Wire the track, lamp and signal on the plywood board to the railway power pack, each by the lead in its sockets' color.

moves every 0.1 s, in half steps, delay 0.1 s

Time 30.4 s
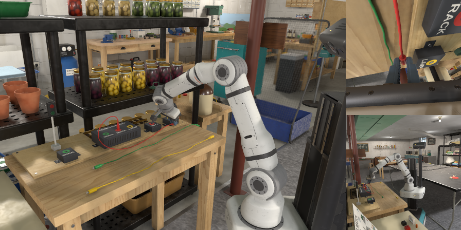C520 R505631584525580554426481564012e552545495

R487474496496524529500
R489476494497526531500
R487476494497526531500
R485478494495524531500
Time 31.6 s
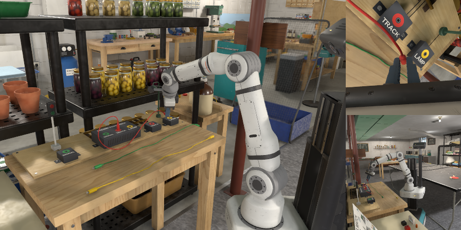C520 R495618580490591540495459591012e561540490

R479492493497526531500
R479496493494526529500
R477498496494524529500
R477500498497524531500
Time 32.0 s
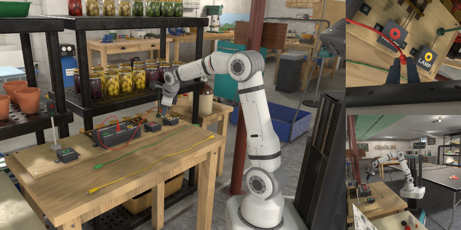C520 R491617578478589540521464591012e563539489

R478502501497526531500
R478504503495526531500
R478506503495524531500
R481508505497524531500
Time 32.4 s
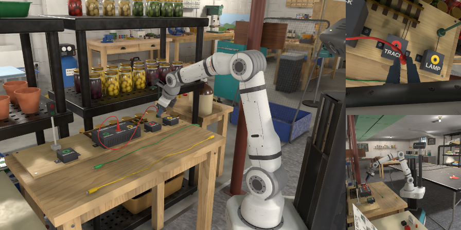C520 R486617578466584543544474586012e564539488

R481510505497526531500
R481512507496524529500
R483512509496522529500
R487512508496522525500
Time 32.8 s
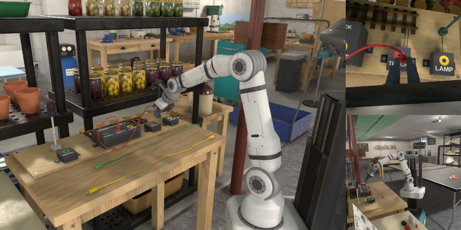C520 R482619579457577547561486578012e564539488

R489510508497518521500
R487510506499512516500
R485512508500508510500
R487512506499504504500
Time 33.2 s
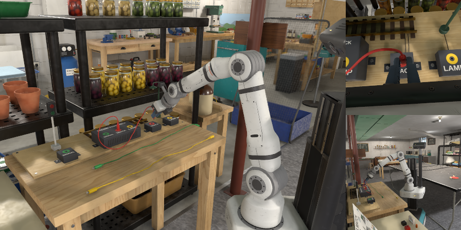C520 R479622581451571551572499570012e562540490

R492506503
hold
hold
hold
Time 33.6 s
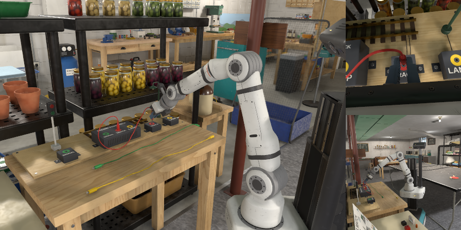C520 R478623582451571551572500569012e561540490

R500512500498500500500
R500522498496500501500
R500526498
R500518500
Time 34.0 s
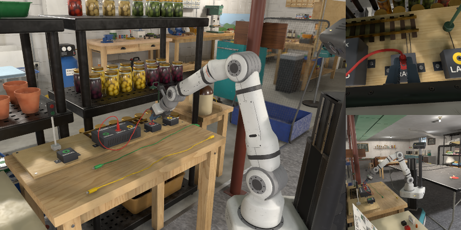C520 R478626582451571550573501569012e561541491

R500510500
hold
hold
R500512498
R500520498
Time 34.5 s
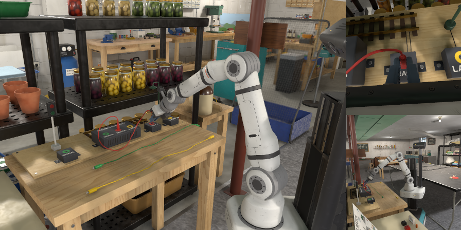C520 R478627582451571550573501569012e560541492

R500524498
R500526500
R500528500
R500530500
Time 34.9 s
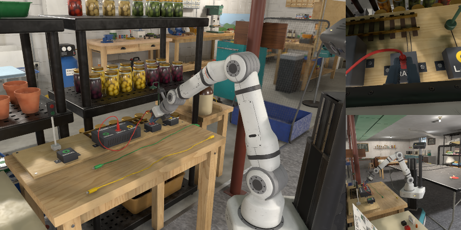C520 R477628582450569552573501569012e560541493

R500532500
R500528500
hold
R500526500
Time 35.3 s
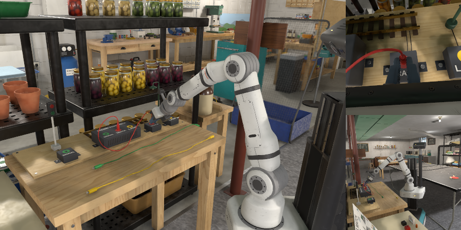C520 R477629582450569552572501569012e559541493

R500516500
R502506500
R502502500
R502498498
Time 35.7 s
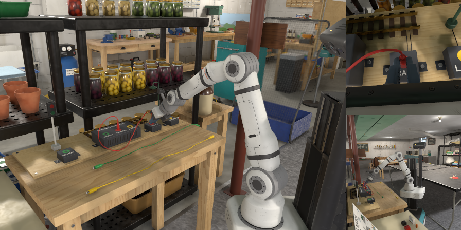C520 R477629582450570551572501569012e560541493

hold
R502496498498500500500
hold
hold
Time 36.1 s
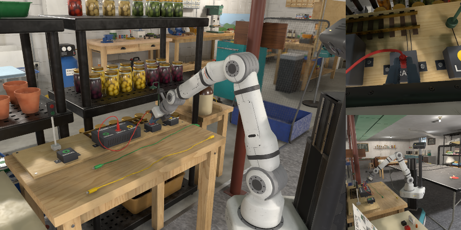C520 R477629582451571550572502569012e560541493

R502498498500500500511
hold
hold
R500498500
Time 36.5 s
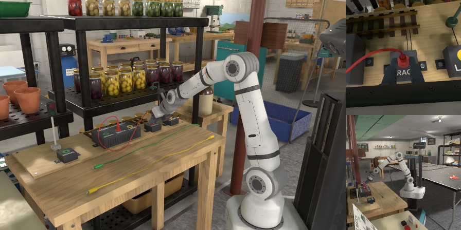C520 R478629581451571550572502569023e560541493

R502496500
R512482488
R523466476498498498500
R530458469494494489500
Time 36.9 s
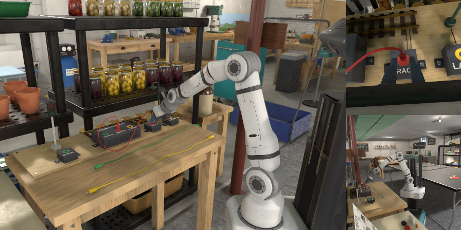C520 R480626579451572550572502569023e563540489

R534460472490490477500
R539466476487488472500
R543470479487486470500
R548480482487486468500
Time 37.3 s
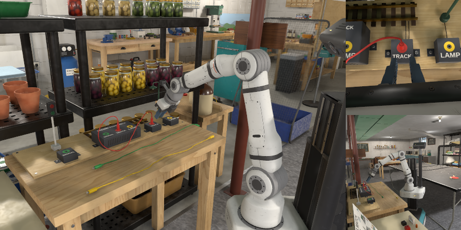C520 R487619574459581542567496574023e566538486

R552486486486486466500
R555490489484486466500
R556494493485486468500
R557500499487486468500
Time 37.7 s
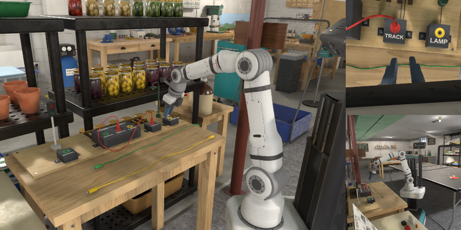C520 R499616571479594528556488582023e568538486

R557502503487484468500
R556502509486484466500
R553502516486486466500
R550502522487486468500
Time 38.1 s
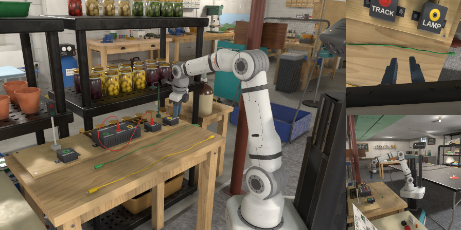C520 R510616573497598519545484588023e566539489

R549504527485486468500
R545506531485486468500
R540508536486486466500
R535510541486486466500
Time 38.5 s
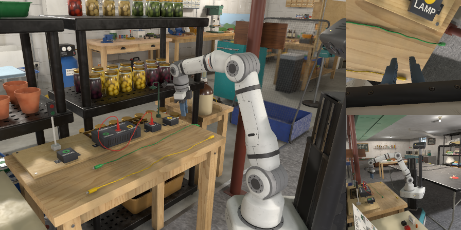C520 R519617578518598509532485594023e562542497

R531514544487486468500
R527520544487486468500
R525522543487484468500
R519526544489484467500
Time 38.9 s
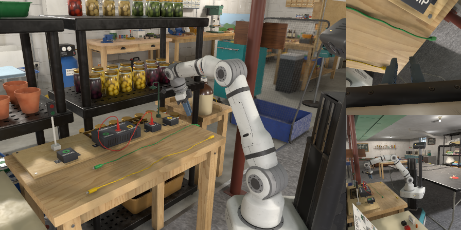C520 R526620587540592503519489597023e554550509

R517528544489486467500
R515528542487486470500
R512526541487486472500
R509522533490488475500
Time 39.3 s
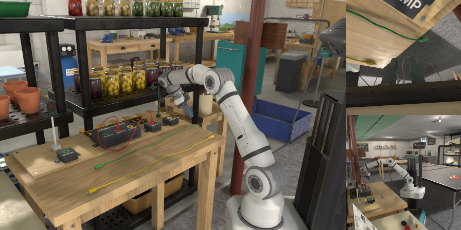C520 R529626597561579500506496600023e545564523

R504520528493490479500
R503514520496494485500
R504510514496496488500
R503504508
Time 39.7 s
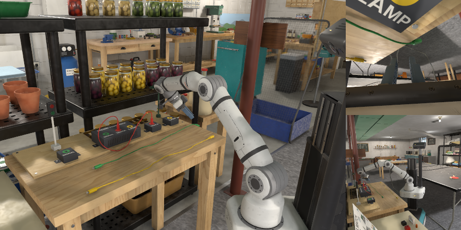C520 R530629602570572500501500600023e541570527

hold
hold
R500500500
R500500500500498500500
R502502502499492504500
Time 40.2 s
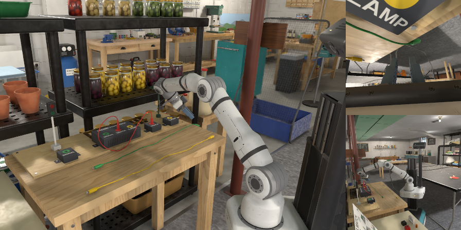C520 R530630602571571500500500600023e541572528

R505504503497484509500
R507508507494478513500
R507508509492472515500
R509510509493470517500
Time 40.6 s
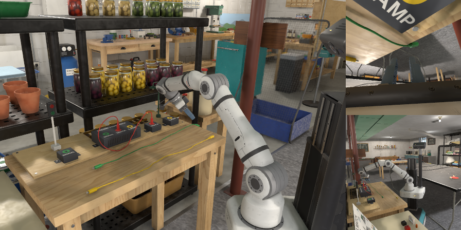C520 R531631603566575506488503599023e543568526

R509508509493468519500
R507510509493468519500
R507510509493468517500
R507510509493468517500
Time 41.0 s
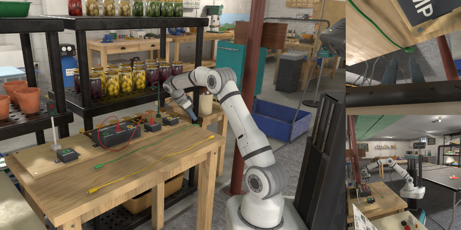C520 R533633605553583515465505593023e549561521

R509508509491468520500
R509508509491468520500
R507510509493468519500
R507510509493470517500
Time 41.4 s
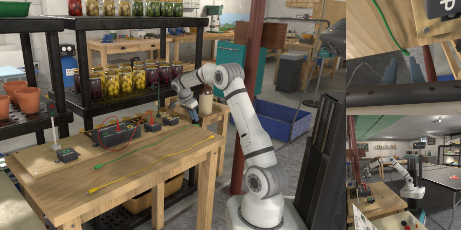C520 R535636607535591521441504581023e556555518

R507508509492474515500
R507508507494478513500
R505508505496480513500
R505504503498484511500
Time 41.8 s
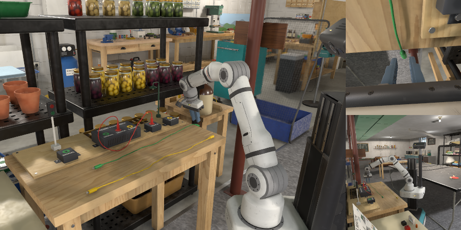C520 R536637609524595522429502570023e560553517

R503502504497490507500
R500502502498494502500
hold
hold
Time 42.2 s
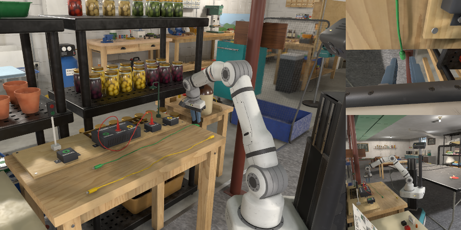C520 R537638609518596522424500565023e562552517

hold
R504512501
R507524503
R507528505
R505522505
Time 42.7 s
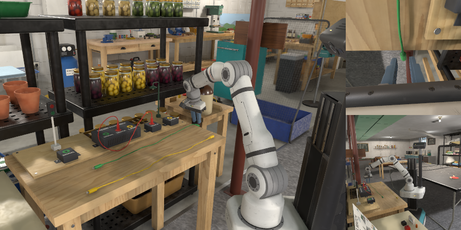C520 R537640610519596522424500565023e562553518

R505518503
R502514502
hold
R500502500
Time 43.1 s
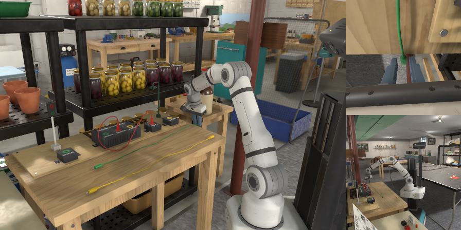C520 R538644610519596522424500565023e562554519

hold
hold
R500500500500502500478
hold
hold
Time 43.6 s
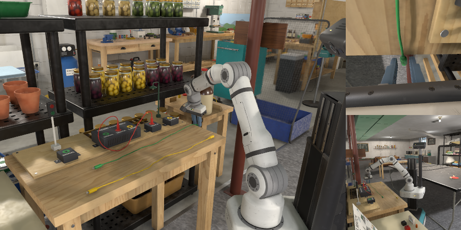C520 R538645610519596522425500566022e561554519

hold
hold
hold
R500486500
R500462498501506504500
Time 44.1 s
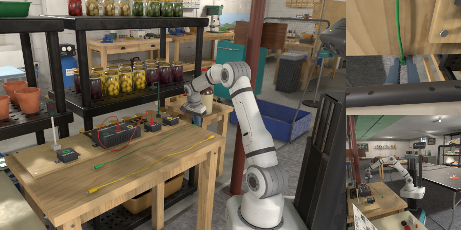C520 R538645610519596522425500566012e562554519

R491436493500514510500
R481420483499522518500
R464420467499526522500
R449430449499528522500
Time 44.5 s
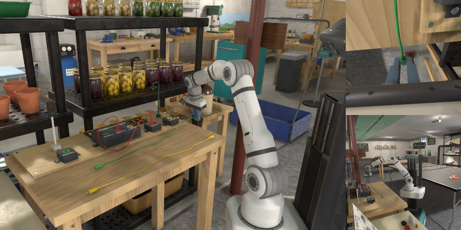C520 R536631608512597520433493574012e564549513

R436446439498530523500
R433456434498530525500
R431460432498530525500
R430462430500530524500
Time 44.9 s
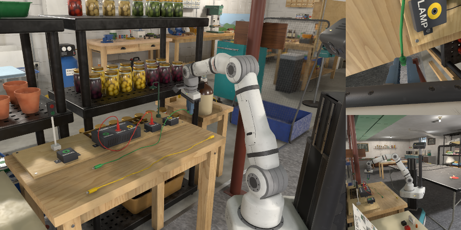C520 R523620595500598518452484586012e565544503

R428468430500530524500
R428472430498530525500
R426476431498528525500
R426482429498528525500
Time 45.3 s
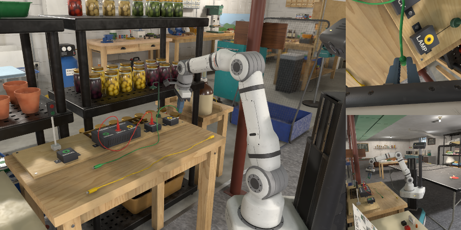C520 R510614583488597519472478594012e566541495

R426484427500530524500
R426488429498530525500
R426490429498530523500
R428492428498530523500
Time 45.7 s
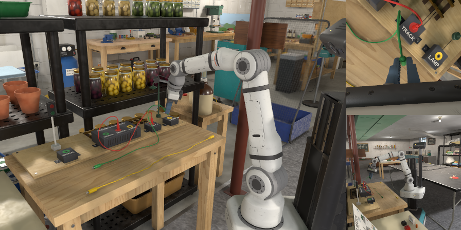C520 R492611566474594523500476597012e567537484

R426492427500530524500
R426492429500528524500
R424492429500528524500
R424494431498530525500
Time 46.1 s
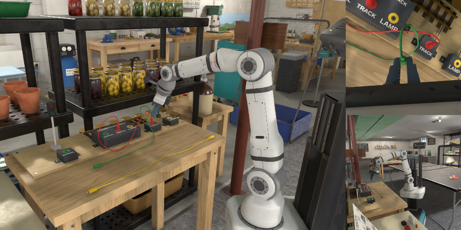C520 R477609551465589529524478595012e568536477

R421498436498530525500
R416504442498530525500
R410510454500530524500
R404516467500530524500
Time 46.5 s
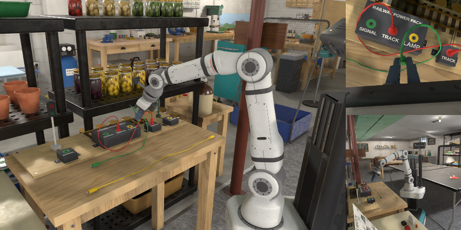C520 R460609538457582537547485587012e563537475

R405520479500528524500
R409524490498528525500
R421524498499524520500
R432522505499520516500
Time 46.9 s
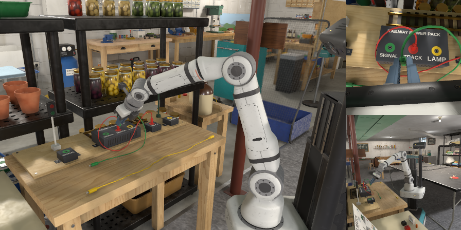C520 R441614534452575546565495576012e549541477

R449518508500516512500
R463514508499510508500
R477508506
R490502504500500502500
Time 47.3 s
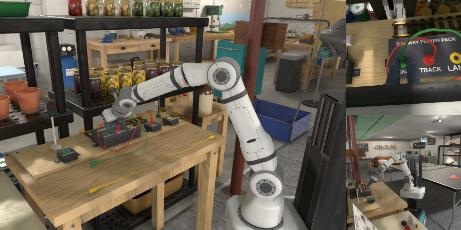C520 R430617536451571550572501569012e541545478

R498500500
hold
hold
hold
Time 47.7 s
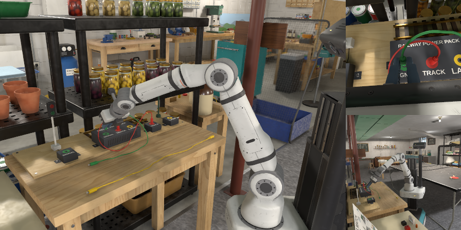C520 R430618536451571550572501569012e541545479

hold
hold
R500500500
R500508502504500499500
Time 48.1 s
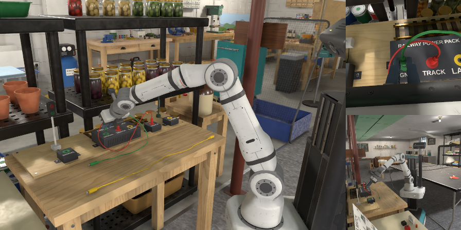C520 R430618536451571550572501569012e541545479

R500518502506500501500
R500522500
R502518498
hold
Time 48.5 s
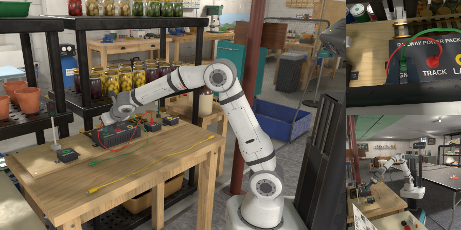C520 R430621536451569552572499569012e540546479

R502504500
hold
hold
R500512500
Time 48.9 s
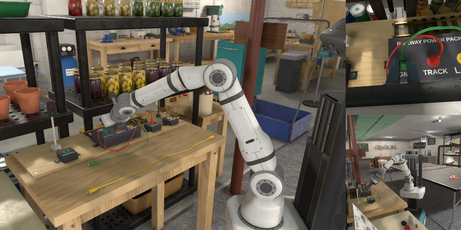C520 R430621536450569553572499569012e540546479

R500518500
R500524500
R502526500
R502526500
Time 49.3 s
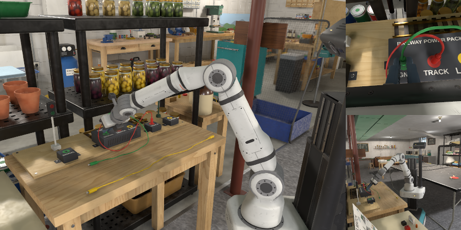C520 R430622536449568553572500569012e539546479

R502530500
R502532500
R502534500
R502528500
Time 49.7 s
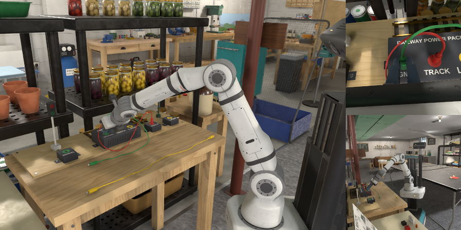C520 R430623536449567553572500569012e539546479

R502526500
R502516500
R502506500
R502500500
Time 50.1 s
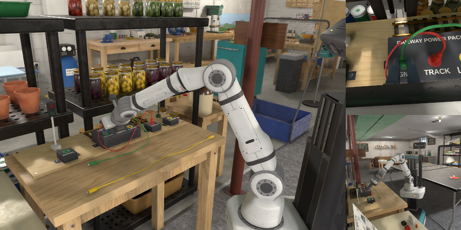C520 R430623536449568553572500569012e539546479

R504498499
R504496497
hold
hold
R504496497500500500511
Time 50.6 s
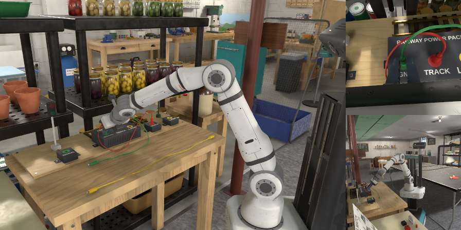C520 R429623536450569552572499569012e539546479

hold
hold
hold
hold
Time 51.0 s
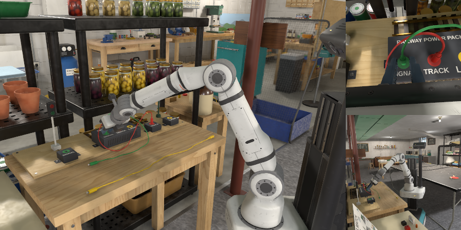C520 R430623536450569552572499569023e540546479

hold
R507490493
R519472481
R526462474494506501500
R522468474482514503500
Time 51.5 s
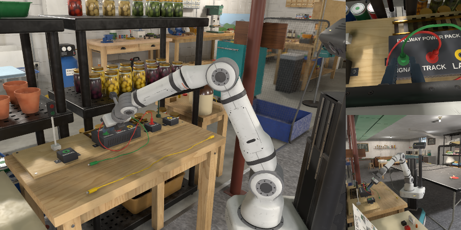C520 R433618533451570552573501568023e544544477

R515480479472520502500
R511482480470524505500
R511484480468526505500
R510486476468526505500
